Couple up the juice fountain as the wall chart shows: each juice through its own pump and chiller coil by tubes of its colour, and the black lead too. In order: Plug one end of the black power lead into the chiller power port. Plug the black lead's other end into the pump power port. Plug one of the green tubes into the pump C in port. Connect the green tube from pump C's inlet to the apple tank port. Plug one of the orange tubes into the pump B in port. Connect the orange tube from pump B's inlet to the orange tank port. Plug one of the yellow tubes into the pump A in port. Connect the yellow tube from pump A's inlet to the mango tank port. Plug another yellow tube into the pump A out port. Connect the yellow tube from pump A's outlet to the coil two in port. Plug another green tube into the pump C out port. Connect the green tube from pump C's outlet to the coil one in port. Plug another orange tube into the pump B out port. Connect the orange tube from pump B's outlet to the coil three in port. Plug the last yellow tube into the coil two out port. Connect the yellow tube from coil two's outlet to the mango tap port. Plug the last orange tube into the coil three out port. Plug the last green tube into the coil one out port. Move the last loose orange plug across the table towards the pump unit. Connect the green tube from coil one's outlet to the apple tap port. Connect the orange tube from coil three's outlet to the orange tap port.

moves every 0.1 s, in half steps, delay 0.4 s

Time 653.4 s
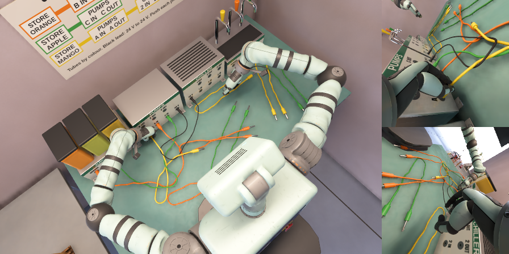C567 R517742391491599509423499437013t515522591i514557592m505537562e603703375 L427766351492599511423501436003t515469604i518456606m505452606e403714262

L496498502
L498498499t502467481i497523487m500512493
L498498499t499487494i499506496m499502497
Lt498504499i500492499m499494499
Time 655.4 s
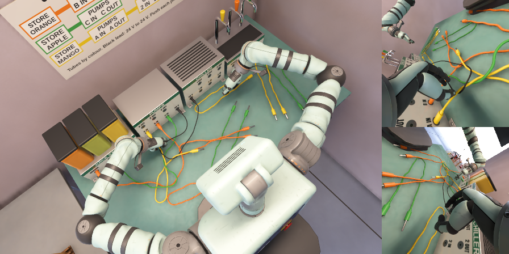C567 R517742391491599509423499437013t515522591i514557592m505537562e603703375 L439759335495599512412501453020t513477604i518444605m503445606e399709252

L508498484497536500500
L510500485497536500500
L510500485497534500500
L508498484497534500500
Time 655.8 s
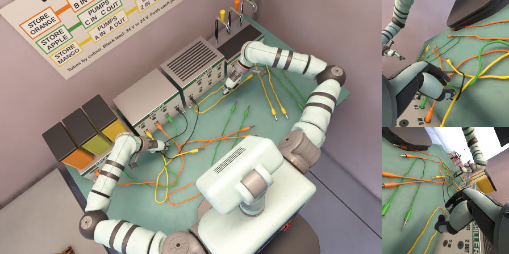C567 R517742391491599509423499437013t515522591i514557592m505537562e603703375 L441760332500599511402501483020t513477604i518444605m503445606e400711256

L508498484497536500500
L510498485497536500500
L510498485496536502500
L511498483497536503500
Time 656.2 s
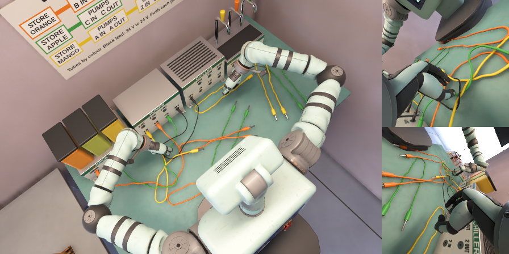C567 R517742391491599509423499437013t515522591i514557592m505537562e603703375 L443760329502600509401501510020t513477604i518444605m503445606e402711260

L511500483499534502500
L510500485499534502500
L508498484497536503500
L508498484496536502500
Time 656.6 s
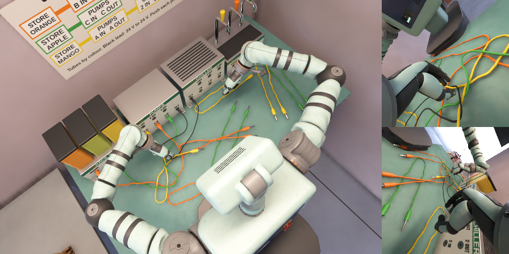C567 R517742391491599509423499437013t515522591i514557592m505537562e603703375 L445760325504600506407501537020t513477604i518444605m503445606e404710265

L510498485497534500500
L510498485499534502500
L510498482499536502500
L510500482497536503500
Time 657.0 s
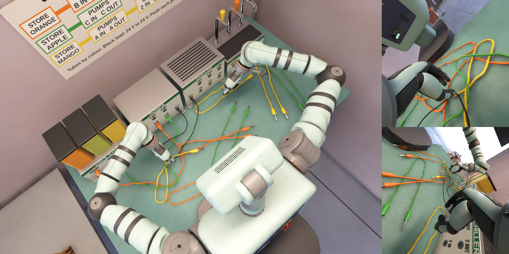C567 R517742391491599509423499437013t515522591i514557592m505537562e603703375 L447760322504600503421501561020t513477604i518444605m503445606e406710270

L510500485497536503500
L510498485500536503500
L511498483500534503500
L508500484499534502500
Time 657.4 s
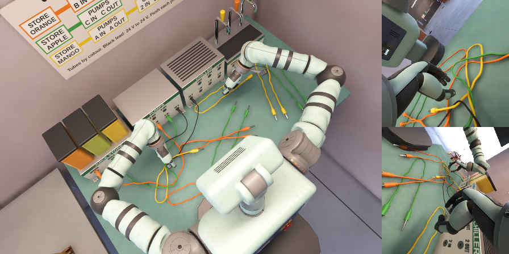C567 R517742391491599509423499437013t515522591i514557592m505537562e603703375 L449761319503600501441501581020t513477604i518444605m503445606e408708274

L506498487499526502500
L505498491499518502500
L504498493500510500500
hold
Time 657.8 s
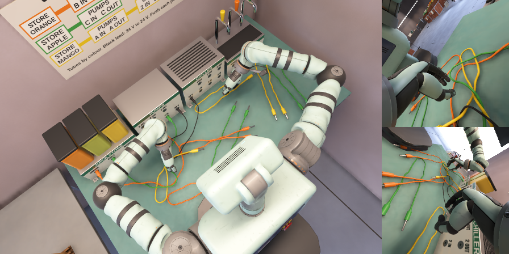C567 R517742392491599508423499437013t515522591i514557592m505537562e603703375 L451761316501600500462501593020t513477604i518444605m503445606e410707278

hold
B500499500
B501491500
B502476500
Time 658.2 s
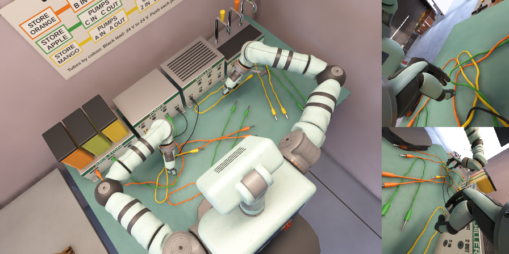C567 R517742392491599508423499437013t515522591i514557592m505537562e603703375 L453761314500600499480501598020t513477604i518444605m503445606e411706279

B502462500
B503453500
B504450500
B503455500
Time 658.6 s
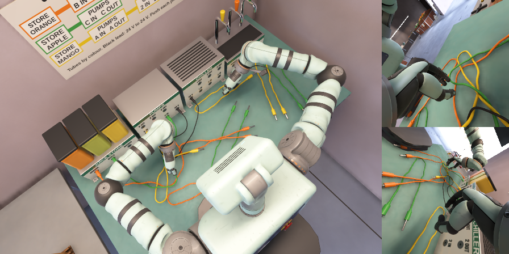C567 R518741392492599509423499437013t515522591i514557592m505537562e604703376 L453761314501600499480501598020t513477604i518444605m503445606e412706280

B502466500
R495494491501500498500 B501480500
hold
hold
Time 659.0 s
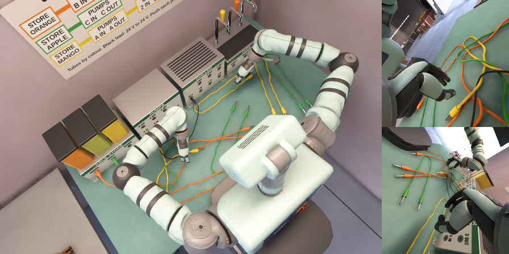C567 R533742406491599508423498437013t515522591i514557592m505537562e618703389 L468761329500600499480501598020t513477604i518444605m503445606e426706294

L498498496
R502498501
hold
hold
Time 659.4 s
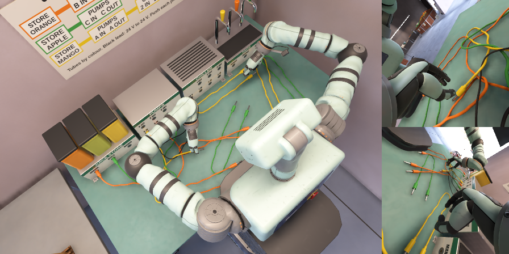C567 R540742413491599508423499437013t515522591i514557592m505537562e625703396 L475761336500600499480501598020t513477604i518444605m503445606e433706300

hold
hold
L498506496
L498516496
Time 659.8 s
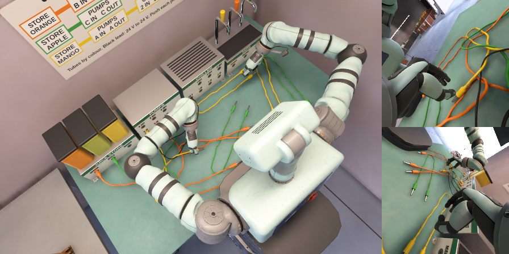C567 R540742413492599509423499437013t515522591i514557592m505537562e625703396 L475761335501600499480501598020t513477604i518444605m503445606e433706301

L499528494500498500500
L498538493502496501500
L497540495
L498536496
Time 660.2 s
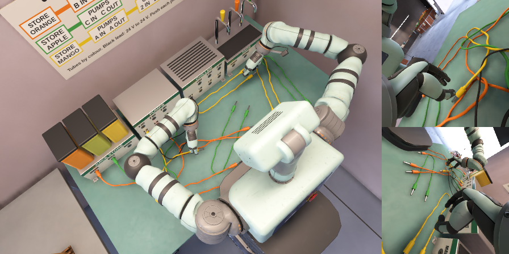C567 R540742413492599509423499437013t515522591i514557592m505537562e625703396 L475762335501600499480501598020t513477604i518444605m503445606e433706300

L501526496
L501516498
hold
hold
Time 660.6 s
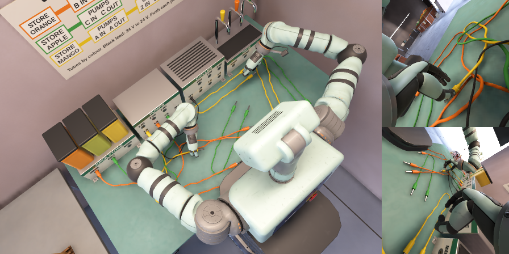C567 R540742413492599509423499437013t515522591i514557592m505537562e625703396 L474770334500600499478501598020t513477604i518444605m503445606e434713299

hold
L500498497
hold
Lt500497500i500504500m500504500
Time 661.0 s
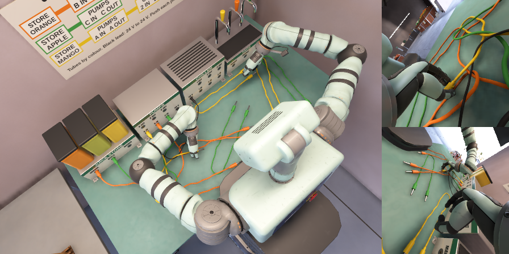C567 R540742413492599509423499437013t515522591i514557592m505537562e625703396 L474775334500600499478501598020t513477604i518444605m503445606e434717299

L500496497t500495500i500505500m500506500
Li500506500m500506500
Lt500495500i500506500m500506500
Lt500500499m500501499
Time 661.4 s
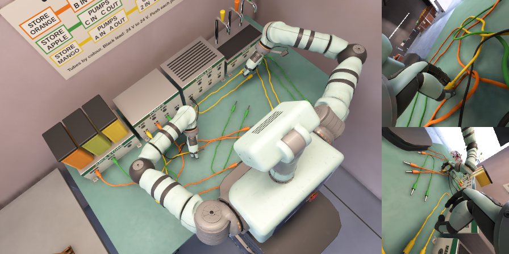C567 R540742413492599509423499437013t515522591i514557592m505537562e625703396 L474775334500600499478501598020t513477604i518444605m503445606e434717299

Lt501491498i500506498m500505498
Lt502482495i499511496m500507497
Lt502477492i499513494m500509496
hold
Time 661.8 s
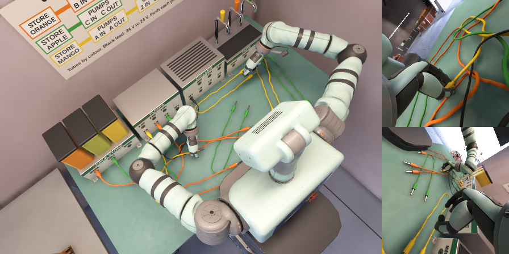C567 R540742413492599509423499437013t515522591i514557592m505537562e625703396 L474775334500600499478501598012t513474605i518450606m503450606e434716299

hold
Lm501508497
hold
L501494498
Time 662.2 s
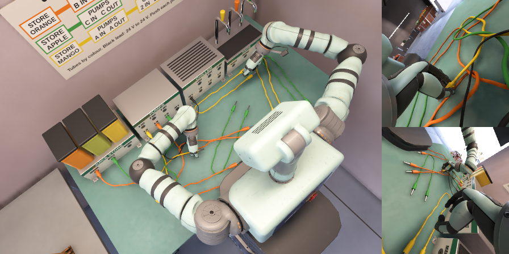C567 R540742413492599509423499437013t515522591i514557592m505537562e625703396 L474775334500600499478501598010t513474605i517452606m503451606e434716299

L501484498
L500470497
L500444497
L497426497500498500500
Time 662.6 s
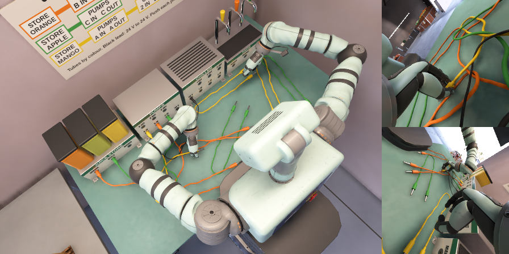C567 R540742413492599509423499437013t515522591i514557592m505537562e625703396 L474774334500600499478501598009t513473605i517451605m503451606e434716299

L485434496500486497500
L473452495500474497500e481458476
L465476495500468497500e479474469
L463494495500466497500
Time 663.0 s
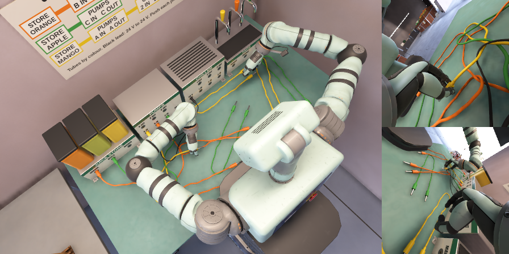C567 R540742413492599509423499437013t515522591i514557592m505537562e625703396 L474765334500600500478500598009t513473605i517451605m503451606e433711299

L461498494501466498500
L462498492501466498500
L464500493503464497500
L463500495503464497500
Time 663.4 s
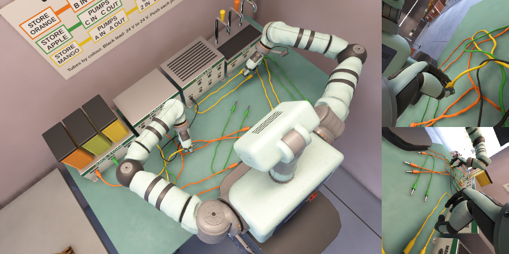C567 R540742413492599509423499437013t515522591i514557592m505537562e625703396 L468757334502600500459501591009t513473605i517451605m503451606e429701294

L461500494501464498500
L462500492501466498500
L462500492503466500500
L464500493503464500500
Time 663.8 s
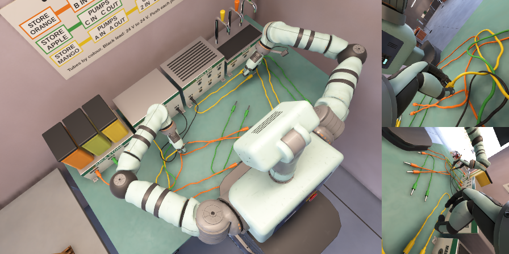C567 R540742413492599509423499437013t515522591i514557592m505537562e625703396 L460757333504600502435501576009t513473605i517451605m503451606e424702285

L464500493504464498500
L461500494504466498500
L461500494503466500500
L464500493503464500500
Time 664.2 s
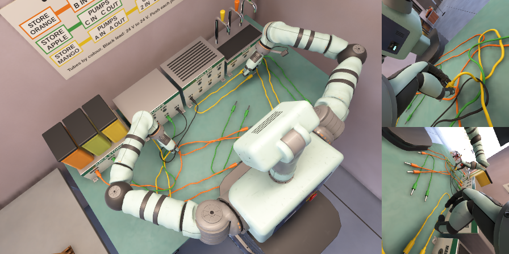C567 R540742413492599509423499437013t515522591i514557592m505537562e625703396 L451758332504600505417501556009t513473605i517451605m503451606e421703276

L464498493503464500500
L464500493503466500500
L464500493503466500500
L464500493503464500500
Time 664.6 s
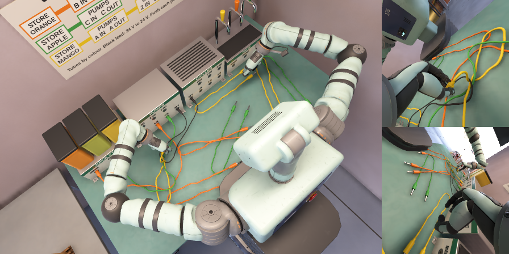C567 R540742413492599509423499437013t515522591i514557592m505537562e625703396 L443758331503600508405501531009t513473605i517451605m503451606e420703268

L464500493504464501500
L464498493504466501500
L464498493504466501500
L465500495504464501500e501490474
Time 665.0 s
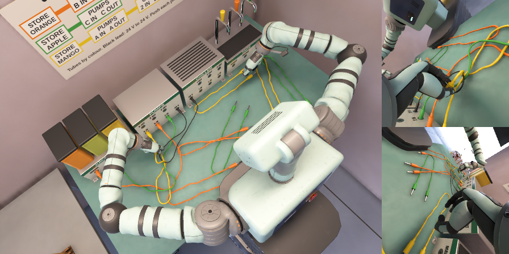C567 R540742413492599509423499437013t515522591i514557592m505537562e625703396 L434759330501599510400501504009t513473605i517451605m503451606e419703260

L465500495503464500500
L464498493504466501500
L464498493503466503500
L463502495503466503500
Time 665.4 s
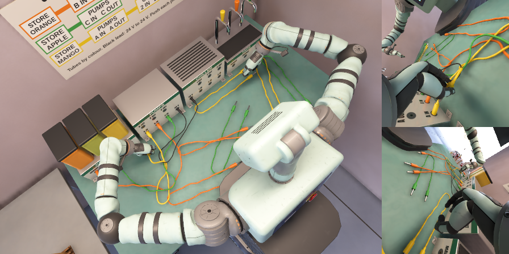C567 R540742413492599509423499437013t515522591i514557592m505537562e625703396 L426759329498599513403501476009t513473605i517451605m503452606e419703252

L466514497503468503500
L469522500502472501500
L480526502502484501500
L492522504502494501500
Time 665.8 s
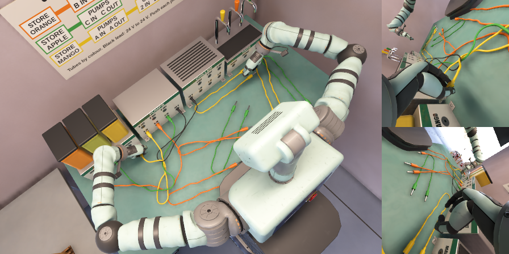C567 R540742413492599509423499437013t515522591i514557592m505537562e625703396 L417759328493599514413501451009t514473605i517451605m503452606e419701246

L499510502
L501500498
hold
hold
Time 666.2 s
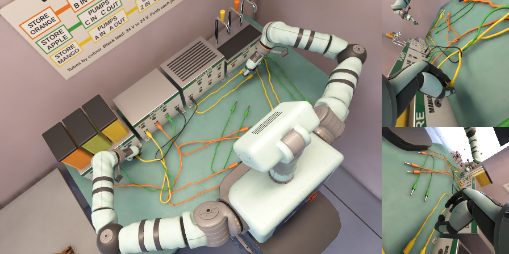C567 R540742413492599509423499437013t515522591i514557592m505537562e625703396 L412765329490599513422501437009t514473605i517451605m503452606e420703244

Lt499479492i499514494
hold
L502498501
hold
hold
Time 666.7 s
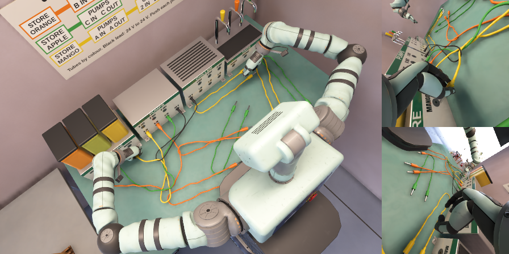C567 R540742413492599509423499437013t515522591i514557592m505537562e625703396 L411766329490599514423501437009t514473605i517451605m503452606e420704245

hold
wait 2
Lt498479492
hold
Ri500500501m500500501
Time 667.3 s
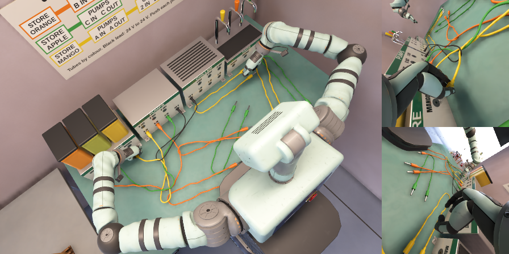C567 R540742413492599509423499437013t515522591i514557592m505537562e625703396 L411766329490599514423501437009t514473605i516451605m503452606e420704245

Rt500497504i499505506m499500506 L501496498
Rt500487512i500516513m499504522
Rt500476513i501526511m498525537
Rt501472508i502523505m499544535
Rt498481502i504514500m499544520
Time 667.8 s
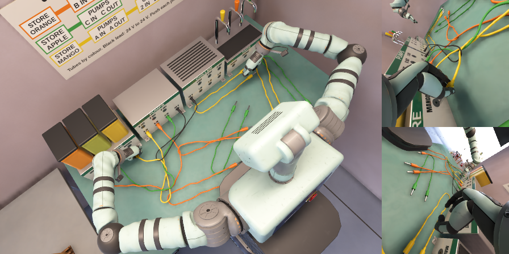C567 R540742413492599509423499437013t515522591i514557592m505537562e625703396 L411766329490599514423501437009t513473605i516451605m503452606e420704245

Rt498490498i503506499m500531505
Rm500515500 Lt497479492
hold
Rt500499500
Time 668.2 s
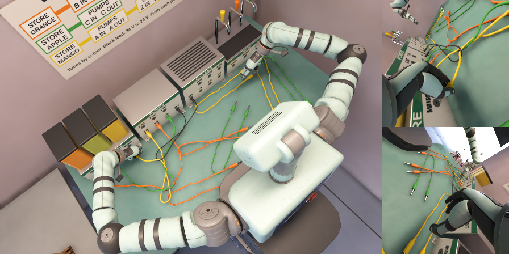C567 R540742413492599509423499437059t515499605i515583605m504558600e625703396 L411766329490599514423501437009t513473605i516451605m503452606e420704245

hold
hold
hold
hold
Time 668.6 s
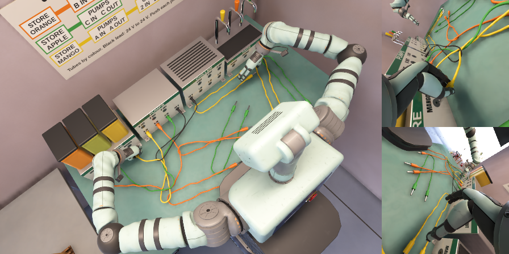C567 R540742413492599509423499437081t513490603i518589604m503589605e625703396 L411766329490599514423501437009t513473605i516451605m503452606e420704245

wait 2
R500500503500506500500t500501500i500497501m500499500 L500498500502506501500
R501504506500514500500t500506501i500489501m500493500 L499498502503514503500
R499510510500522500500t500511501i500484501m500488500 L499498502505522504500
R497514516500530500500t500515501i500487500m500488500 L497498503505524504500
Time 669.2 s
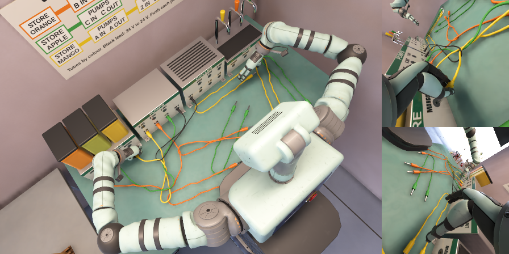C567 R540742413492599509423499437081t513489603i518589604m503589605e625703396 L411766329490599514423501437009t512473605i516451605m503452606e420704245

R499514517500534500500t500513500i500488500m500488500 L492498509503518503500
R499514517500536500500t499512500i500488500m500488500 L488498514
R497516519500536500500t500513500i500488500m500488500 L488498514500502503500
R497516519500534500500t500512500i500488500m500488500 L488496514
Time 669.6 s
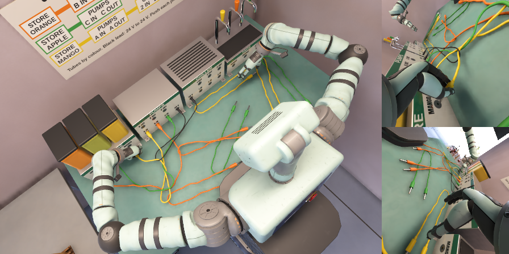C567 R539743414493599509418499443078t513493604i518581605m503585605e626703395 L411766330490598516418501443009t512473605i516451605m503452606e420705247

R496516520500534500500t500511500i500495500m500488500
R496516520502534501500t500508500i500496500m500495500 L496500505
R499514517502534501500t500503500i500498500m500495500 Lt495481492i501515494
R500514516500534500500t500500499i500499500m500499500
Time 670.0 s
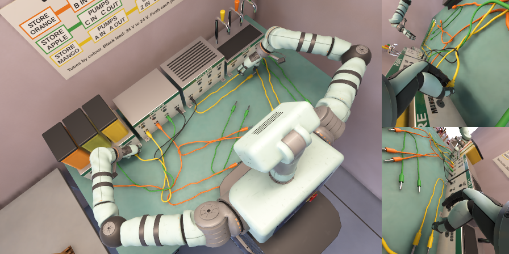C567 R539747419496599510405499469042t513511605i518563605m504568605e628702394 L410766332490598519412500452009t514472605i516450605m503452606e419707251

R496514517500534500500t500504499i500496499m500497499
R496516517500534500500t500502500i500499500m500499500 Lt495479492i499514495m501506497
R497514519502536501500t500503500i500498500m500498500
R499514517500536500500t501507498i500495499m500497499
